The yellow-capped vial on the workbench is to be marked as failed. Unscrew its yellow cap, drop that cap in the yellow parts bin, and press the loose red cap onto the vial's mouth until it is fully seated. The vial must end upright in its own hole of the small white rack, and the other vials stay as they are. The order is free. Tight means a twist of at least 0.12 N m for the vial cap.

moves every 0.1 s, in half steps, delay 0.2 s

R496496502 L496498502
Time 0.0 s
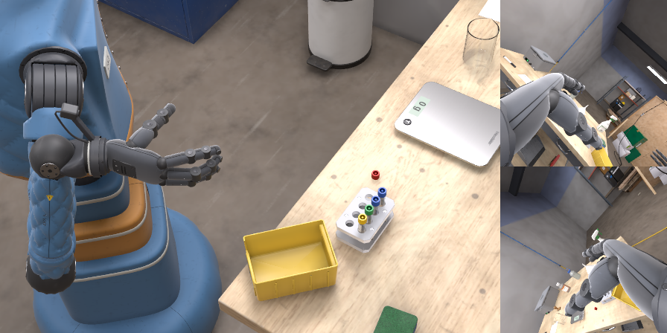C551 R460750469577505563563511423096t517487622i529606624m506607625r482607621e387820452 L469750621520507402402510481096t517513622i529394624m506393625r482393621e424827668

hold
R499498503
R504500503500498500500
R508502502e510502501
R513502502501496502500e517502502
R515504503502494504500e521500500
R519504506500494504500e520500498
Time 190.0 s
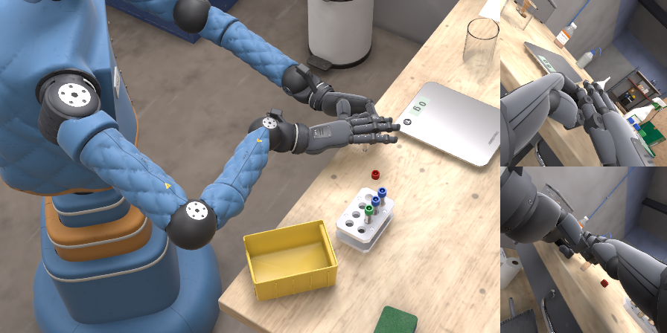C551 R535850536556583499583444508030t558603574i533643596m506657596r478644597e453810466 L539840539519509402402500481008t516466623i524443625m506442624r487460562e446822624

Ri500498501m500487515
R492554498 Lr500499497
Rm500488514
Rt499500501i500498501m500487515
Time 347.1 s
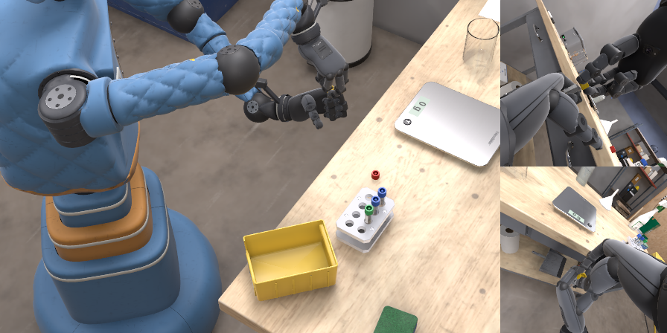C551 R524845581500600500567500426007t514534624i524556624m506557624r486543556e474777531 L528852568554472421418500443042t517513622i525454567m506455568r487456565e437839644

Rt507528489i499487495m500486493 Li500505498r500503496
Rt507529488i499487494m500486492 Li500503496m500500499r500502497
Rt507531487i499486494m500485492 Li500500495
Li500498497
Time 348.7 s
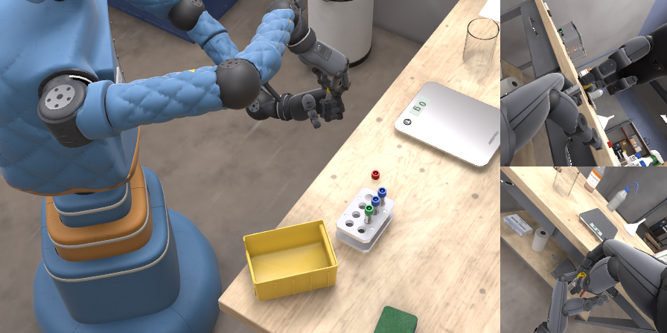C551 R524843581500600500597500476007t517534623i524558624m506557623r486543556e474773513 L527852568547470417413501451036t517513622i524461565m506460565r487462560e438838645

R496492500502418499500t503529487e493506440 L496498500501512497500i500496501m500500499
R497490499502420499500 L496494502501510497500i500495502
R497492499500426500500 L496496502499510498500i500496503
R497494499500434500500e497510477 L496496502499508498500i500498504
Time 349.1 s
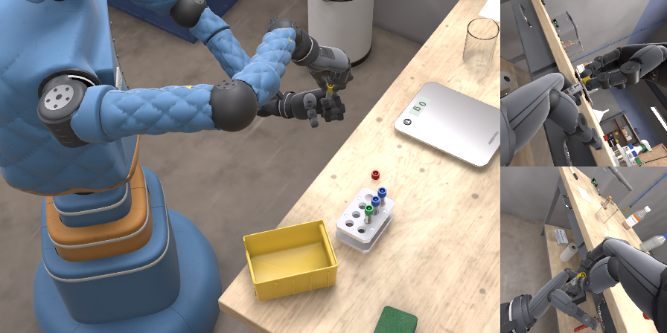C551 R523843581500600500593500537007t516534623i524557624m506557623r486543556e472773500 L527852567539469413409502458038t517513622i525458562m506460564r487462560e440836646

R497494499501440502500 L496496502499508498500i500500504e506490494
R497494499501444502500 L497496504499508498500i500502502m500500501e505488493
R497494499501458502500 L496494502499506498500i500505499e505490493
R496498500500480500500 Li500504497
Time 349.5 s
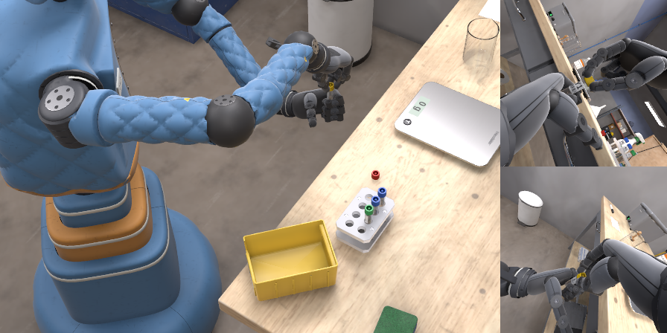C551 R523842581500600500568500573007t516534623i524557624m506558624r486543556e472774496 L526852567534468411407503464039t517513622i525456567m506460564r487462560e440835646

Li500502495
R496496502500500500500 Li500500496
L496496502i500498499m500500499
Li500497501
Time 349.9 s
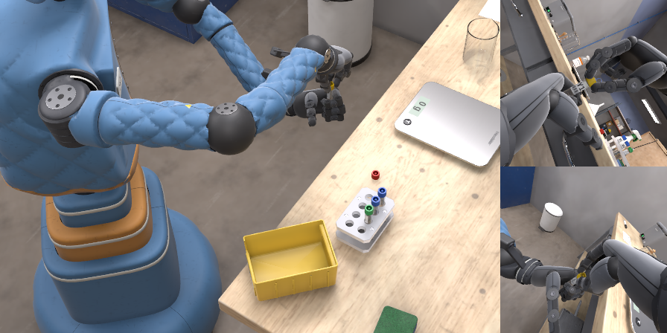C551 R523841581500600500553499585007t516534623i524557624m506558623r486543556e472777495 L526852567531468411406503466037t517513622i525460564m506460565r487462560e441834646

R497498499 L496496502497500499500i500496503
R497498495 L496494502495502498500i500496503
R498498492498500501500t503523491i499488495m500488494 L496494502493502499500
R497498490t503522492 L498492501493500499500i500499500
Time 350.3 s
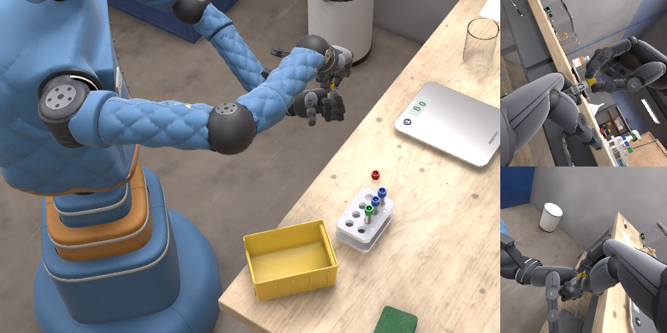C551 R523841581500600501553499585007t516534623i524557624m506558623r486543556e472777494 L526852567531466411406503466038t517513622i525457565m506460564r487462560e441834645

R495500491t504525490i499487495m500487493 L499492503492500498500i500501498
R496500493t504528488i499485494m500485492 L497492504492502498500i500503497
R497500495t504530487 Li500504497
L498496505497500499500i500503497
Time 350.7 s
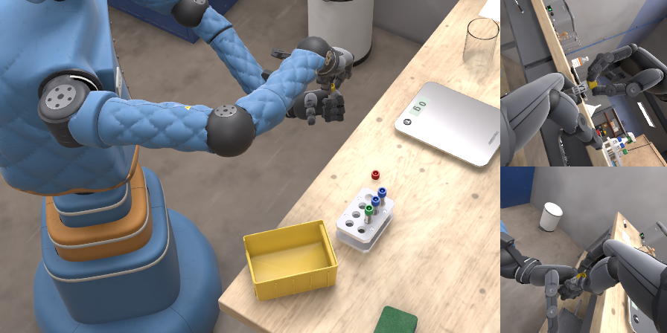C551 R523841579500600500553499585007t516534624i524557624m506558623r486543556e471778493 L526851567530462413406502466039t517513622i525456566m506460564r487462560e440835643

R496498497 L497496504i500502497
Li500499498
Li500497500
Lt499485502i500502504m500500507r500500507
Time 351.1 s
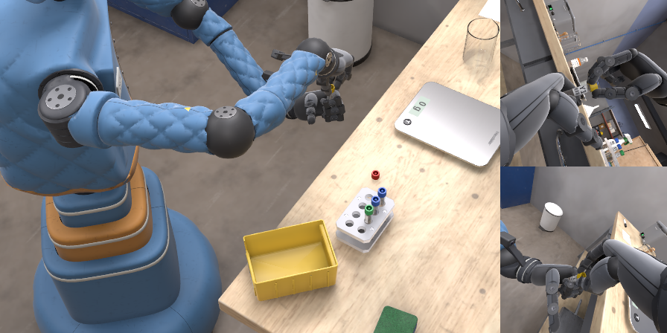C551 R523841579500600500553500585007t515534623i524557624m506558623r486543556e471778493 L526851567530459414406502467036t517513622i525461562m506460564r487462560e440835642

Lt498481503i500501505
Lt498487502i500499507m500499507r500500507
Lt498498500i500499507m500498508r500499507
Lt499501500i500499507m500498508r500498507
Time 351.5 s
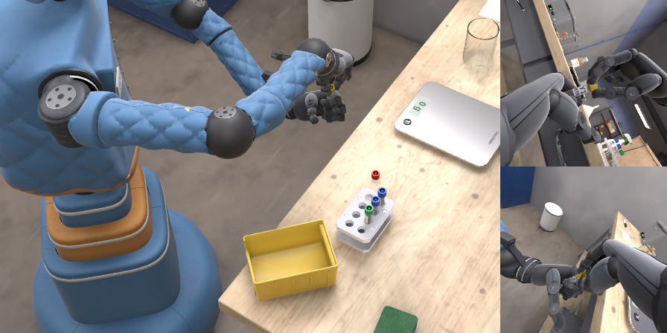C551 R523841578500600500553500585007t515534623i524557624m506558623r486543556e471778493 L526851567530459414406502467024t516501624i524462566m506460570r487462565e440835642

Lt500498500i500498507m500498508r500498508
Lt501494500i500497507m500497508r500497508
Rt505523491i499488495m500488494 Lt501493500i500497507m500496508r500497508
Rt505521493i499490496m500489495 Li500496507m500496508r500496508
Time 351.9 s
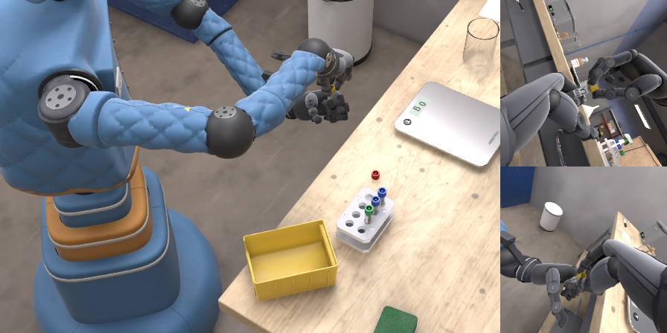C551 R523841578500600500553500585007t515534623i524557624m506558623r486543556e471778493 L526851567530459414406502467022t515497624i524460575m506458579r487461574e440835642

Lt501500500i500496507m500495508r500496507
Lt500501500i500495507m500495508r500495507
Lt500499500i500495507m500494507r500495507
Lt500497500i500496506m500493507r500494507
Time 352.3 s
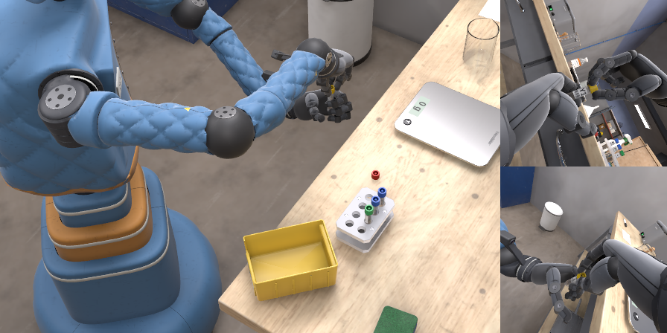C551 R523841578500600500553500585007t516534624i524557624m506557623r486543556e471778493 L526851567530459414406502467020t516491624i524456584m506453590r487457585e440835643

Lt501496499i500498505m500493507r500494507
Lt500498500i500498504m500493506r500493507
Lt500501500i500498504m500495505r499492506
Lt500501500i500498504m500497505r499492506
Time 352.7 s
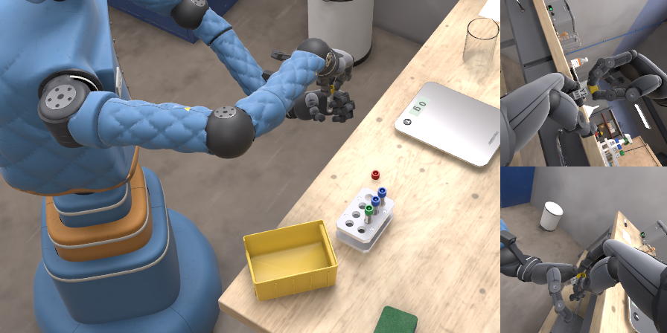C551 R523841578500600500553500585007t516534624i524557624m506557623r486543556e471778493 L526851567530459414406502467025t516489624i525451593m506445600r487449594e440835643

Li500499504m500498504r499491505
Lt500497499i500499504m500498504r499491505
Lt501496499i500499504m500498504r499492504
Rt502520492m500491495 Lm500499502r500496502
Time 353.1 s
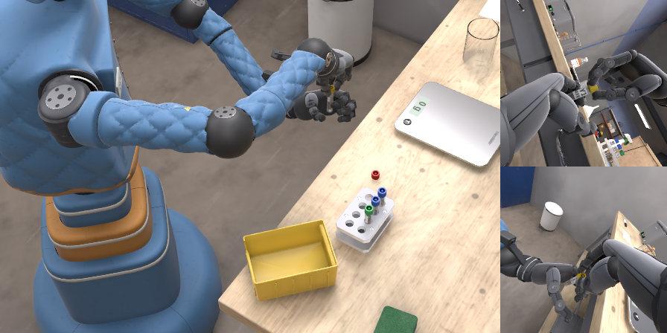C551 R523841578500600500553500585007t516534624i524557624m506557623r486543556e471778493 L526851567530459414406502467028t516489624i525449598m506439606r486439602e440835643

Rt502518494i499491497m500492496 L496498502504500503500i500499502m500499502r500498502
Rt502516494i499492497 L497498504509500504500i500499502m500499502r500499502
R496498502500506500500t502515495i499493497m500493496 L497496506515500506500i500499502r500499502
R496496502500514500500t502514496m500493497 L497498506520500507500i500499502m500499502r500498502
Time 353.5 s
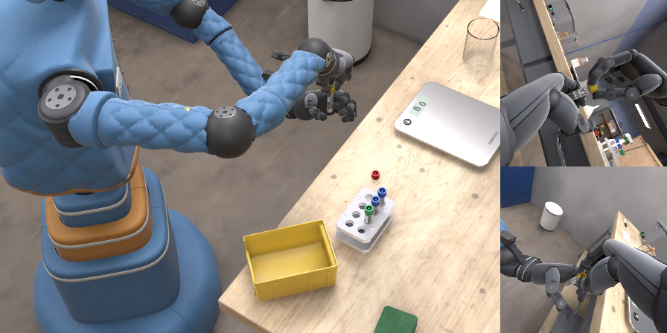C551 R523841578500600500553500585007t515534624i524557624m506557623r486543556e471778493 L526851567530461413406501467026t517485623i525448602m506438610r485432606e440835643

R498496501500528500500i499494498 L495498507523500508500i500499502m500499502r500498502
R498496501500542500500t502514496m500494497 L496498509523500508500i500499502m500498502r500498502
R496498502499554498500e503492514 L496498509523500508500i500499502m500498502
R496498502499562498500t502516495i499492497m500492496 L498498508523500508500i500499502m500498502r500498502
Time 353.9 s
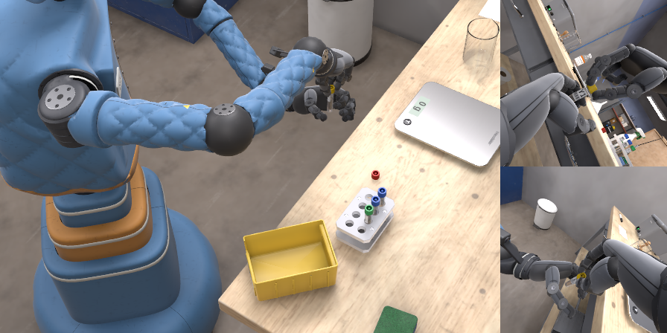C551 R523842578499600500566500576008t515533624i524557624m506557623r486543556e471774494 L526852568532477408406501467027t517485623i525446605m506436613r485429609e441832654

R499498503500572500500t503518494i499491497 L498498508523500508500i500499502m500499502
R499496503500582500500 L496496509523500508500i500499502m500499502r500498502
R499496503500586500500e512492564 L494494515515500506500i500499502m500499502
R498496501500588500500 L492492523i500499502m500499502r500498502
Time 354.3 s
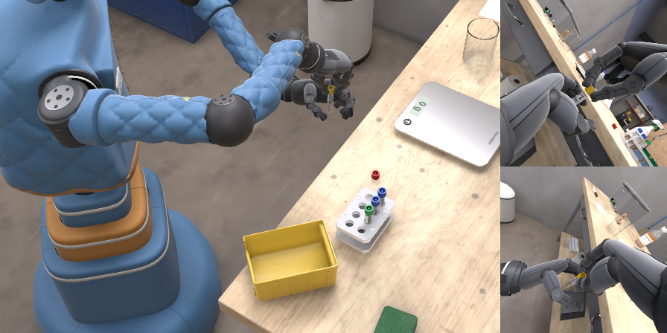C551 R523842578499600500594501535008t515533624i524557624m506557623r486543556e473773500 L526853570533495406406500467029t517485623i525445608m506434616r485427612e441829661

R498498501500586500500 L490492528i500499502m500498502
R498498501500582500500e506504579 L490490528i500499502m500498502r500498502
R497498499498574501500 L492490527i500498502m500498502r500498502
R499496498497568499500 L492490523i500498502m500498502
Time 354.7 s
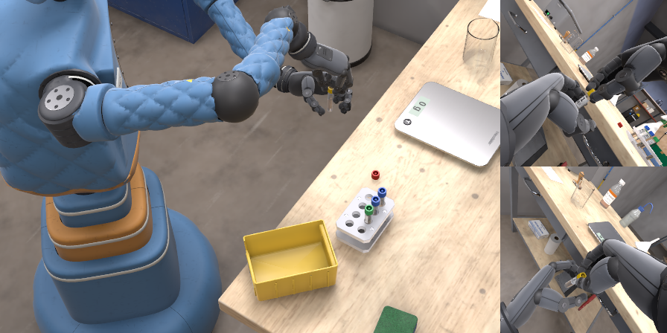C551 R524841579500600501598500479008t516533624i524557624m506557623r486543556e474772511 L525852574534500406406500466031t517485623i525443611m506432618r485425614e441828666

R497500499499556498500 L492494515m500498502r500498501
R496498500500542500500 L496494509i500500501m500498502r500498501
R497498499500524500500 Li500499502m500498502r500498501
R497498499500508500500t502514496i499493498m500493497 L496496500m500498502r500498501
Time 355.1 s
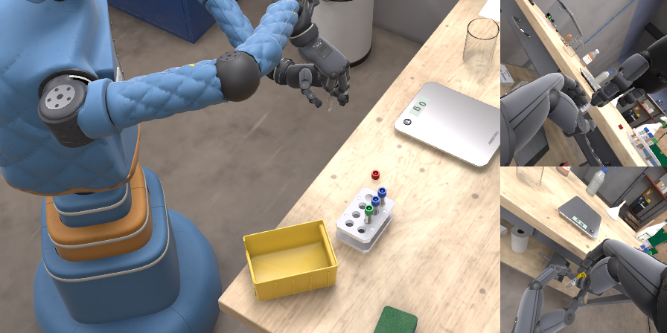C551 R524841579500600500572500431008t516533624i524557624m506558623r486543556e475775526 L523851579534500406406500466034t517485623i525440614m506429621r485422616e439827671

Rt502512497i499494498m500494498 Li500498502m500498502r500498501
Rm500494497 Li500498502r500498501
Lm500499501r500498501
Li500498502r500498501
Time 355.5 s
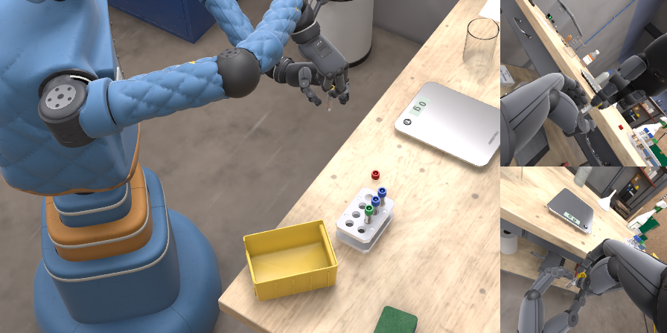C551 R524841579500600500567500426008t516533624i524558624m506558624r486543556e474776527 L523851580534500406406500466036t517485623i525439616m506426624r484420617e439827671

L499496498r500498501
R499498498 Li500498502r500498501
L498496496i500498501r500498501
Li500498501r500498501
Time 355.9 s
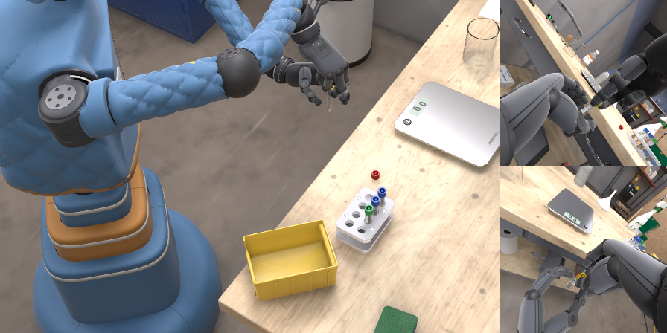C551 R524841579500600500567500426008t516533624i524557624m506557623r486543556e474776527 L523851580534500406406500466038t517485623i525436618m506425625r484418619e439827671

Li500498501r500498501
Lr500498501
Lt499490500i500504501m500505500r500498501
Li500504501r500498501
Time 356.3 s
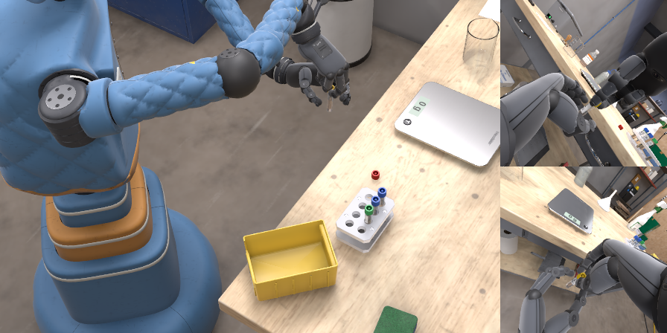C551 R524842578500600500567500426008t516533624i524557624m506557623r486543556e474776527 L523851579534500406406500466039t517485623i525434620m506425625r484414620e439827671

Lt500491500m500505500
Li500502501m500504500
Li500501501
Li500500501
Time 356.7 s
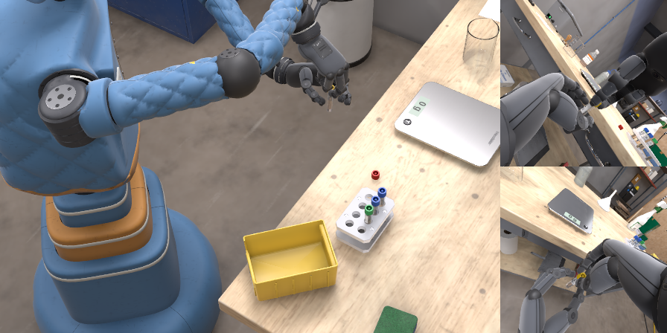C551 R524842578500600500567500426008t516533624i524557624m506557623r486543556e474776527 L523851579533500406406500467025t516476623i525437621m506430625r484412621e439827671

Rt501513496m500495498 Lt500499500i500498501
Li500498501
Li500498501
Li500498501
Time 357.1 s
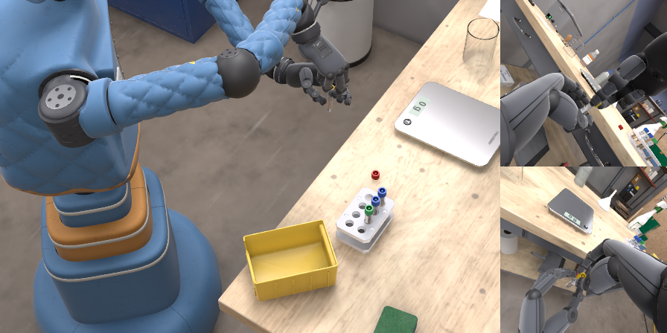C551 R524842578500600500567500426008t515533624i524557624m506558624r486543556e474776527 L523851579533500406406500467022t517474623i525437623m506433625r484412621e439827671

Li500498501
Li500498501
hold
hold
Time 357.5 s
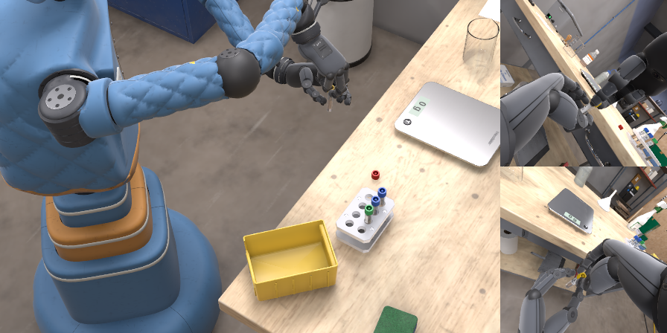C551 R524842578500600500567500426008t515533624i524557624m506558624r486543556e474776527 L523851579533500406406500467024t517473623i525434624m506433625r484412621e439827671

L496496502
L497496504
hold
hold
Li500503500m500503500
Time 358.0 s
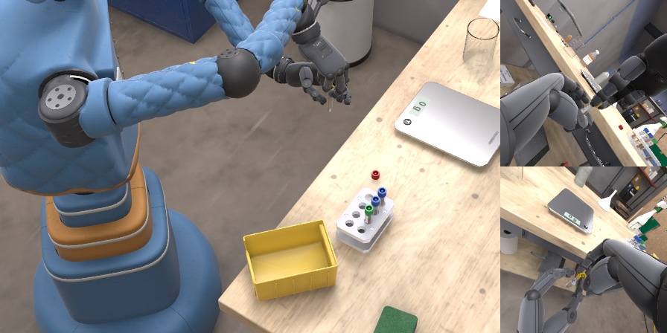C551 R524842579500600500567500426008t515533624i524557624m506558624r486543556e474776527 L523851580533500406406500467024t517473623i525433625m506433625r484412621e439827671

Lt500491500i499508498m500508497
Lt502482495
Lt502482494i499508498m500507497
Lt503482493i499508497m500507496
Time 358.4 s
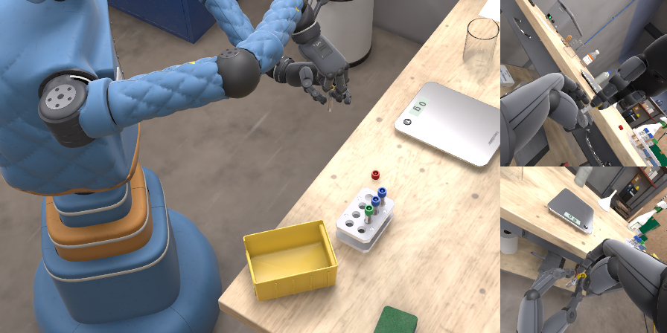C551 R524842579500600500567500426008t515533624i524557624m506558624r486543556e474776527 L523851580533500406406500467014t517469623i525439623m506439623r484412621e439827671

Lt502482492i499508497
Lm500507497
Lt501482492
hold
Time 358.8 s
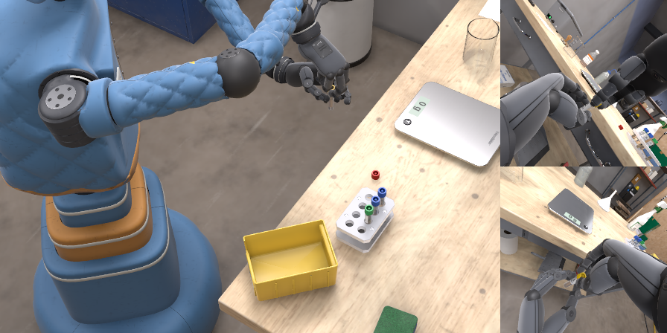C551 R524842579500600500567500426008t515533624i524558624m506558624r486543556e474776527 L523851580533500406406500467009t517465622i525440623m506439622r484412621e439827671

hold
Lt503483493
Lt504483493
hold
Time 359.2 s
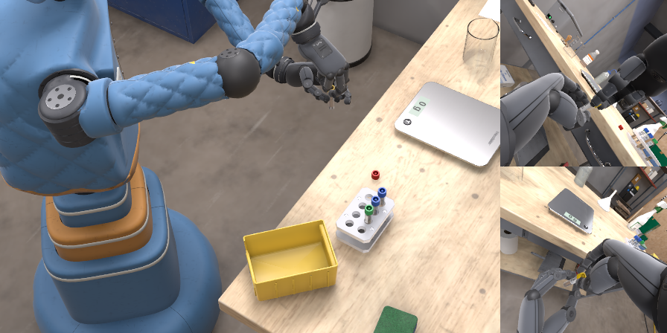C551 R524842579500600500567500426008t515533624i524558624m506558624r486543556e474776527 L523851580534499406406500466009t516464621i525440623m506439622r484412621e439827671

Lt504483493
hold
hold
hold
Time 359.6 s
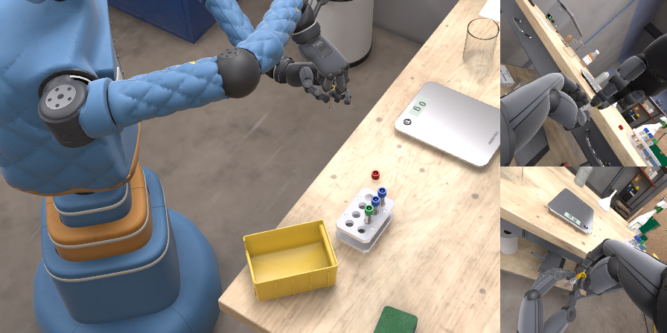C551 R524842579500600500567500426008t515533624i524558624m506558624r486543556e474776527 L523851580533500406406500467009t517464621i525440623m506439622r484412621e439827671

hold
hold
Lt502511501i500496500m500496499
Lt504511501
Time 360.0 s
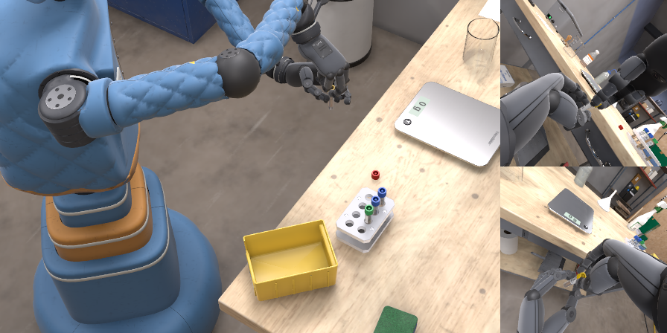C551 R524841579500600500567500426008t515533624i524558624m506558624r486543556e474776527 L523851580533500406406500467009t517464621i525440623m506439622r484412621e439827671

Lt505513501
R499496498 Lt501510500i500496500m500495500
Lt497504501i500495500m500493502
Lt496501501i501493501m500492502
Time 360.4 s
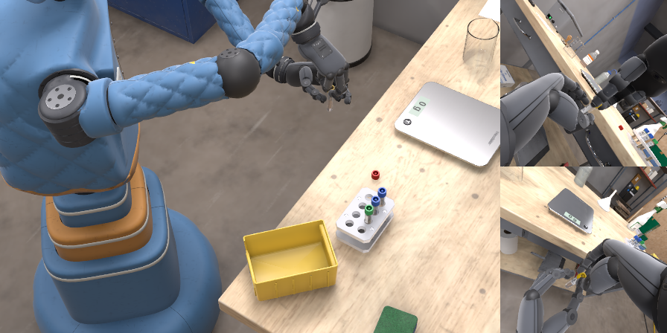C551 R524842578500600500567500426008t515533624i524558624m506558624r486543556e474776527 L523851580534499406406500466023t521475622i525436623m506436621r484412621e439827671

Li501493501m500495502
Lt498500501
Li500498501m500499501
hold
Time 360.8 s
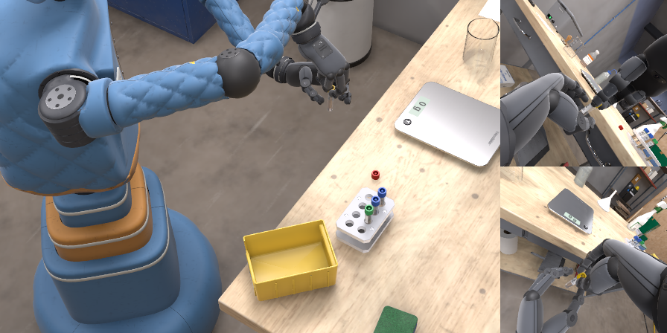C551 R524841578500600500567500426008t515533624i524558624m506558624r486543556e474776527 L523851580534500406406500466035t518479623i526429624m506427623r484412621e439827671

hold
R497478499e498486508 L497478499
R497456499 L497458499500502500500
R497440499 L498442501
R498438496 L499438498
